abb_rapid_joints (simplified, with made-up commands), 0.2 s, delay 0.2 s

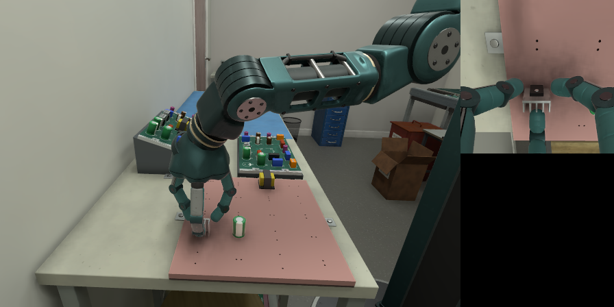R joints 8 32 54 -33 -61 -123, 583 -124 813, 0 0 -100, -57 82 0, 35, tips 0 -26 153, 22 13 153, -22 13 152. Torso joints 735. Base. Camera 696 234 1100, -38 -83 -40, -91 41 3
MoveAbsJ [8.0,31.5,54.4,-32.9,-60.6,-123.0], v10, fine, tool0;
g_MoveTo 35.1;
Set_thumb [0.0,-26.1,152.8];
Set_index [22.4,12.9,152.6];
Set_middle [-22.1,12.7,152.4];
Set_torso [735.2];
Set_base [0.0,0.0,0.0];

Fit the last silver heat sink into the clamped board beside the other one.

MoveAbsJ [8.0,31.5,54.5,-33.0,-60.7,-122.9], v10, fine, tool0;
g_MoveTo 24.1;
Set_thumb [0.0,-20.2,152.8];
Set_index [17.4,9.9,152.6];
Set_middle [-18.1,10.7,152.4];
